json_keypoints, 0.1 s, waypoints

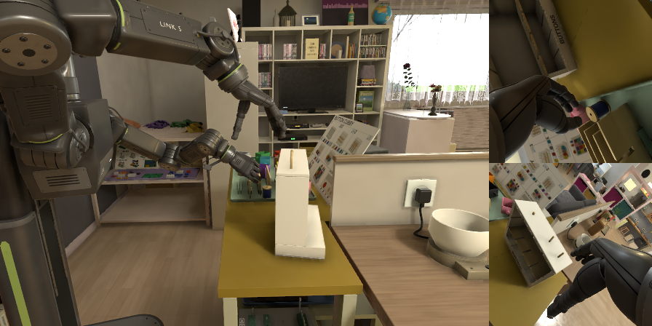R 493 -284 1089, 0 0 -100, 100 0 0, 81, tips 13 -10 103, 18 89 104, 3 90 105, -11 90 102, -24 88 86. L 586 37 875, 68 42 -60, -38 90 20, 14, tips 13 -26 104, 20 -52 106, 6 -52 105, -8 -34 55, -18 -34 49. Base. Camera 304 -877 1200, 25 93 -27, 96 -26 -2
{"right": {"points": [493.4, -283.9, 1209.1, 442.8, -283.6, 1089.2, 543.4, -283.6, 1089.0], "thumb": [12.5, -10.3, 103.3], "index": [17.8, 89.0, 104.3], "middle": [3.3, 89.6, 105.3], "ring": [-10.6, 89.9, 102.2], "little": [-23.7, 87.8, 85.8]}, "left": {"points": [504.4, -13.5, 947.1, 579.3, 52.5, 878.5, 592.2, 21.9, 871.5], "thumb": [12.5, -25.7, 104.3], "index": [20.3, -52.4, 105.5], "middle": [5.8, -52.2, 104.8], "ring": [-8.4, -33.7, 55.2], "little": [-18.2, -33.6, 49.1]}, "base": [0.0, 0.0, 0.000]}

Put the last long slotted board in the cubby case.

{"right": {"points": [493.2, -283.9, 1209.2, 442.8, -283.8, 1089.2, 543.4, -283.8, 1089.1]}, "left": {"points": [545.7, 62.9, 977.7, 583.3, 114.1, 874.5, 606.6, 90.2, 876.6], "thumb": [12.6, -26.6, 104.7], "index": [20.2, -52.4, 104.7], "ring": [-8.5, -33.7, 55.1], "little": [-17.6, -33.6, 48.3]}, "base": [0.0, -0.5, 0.000]}
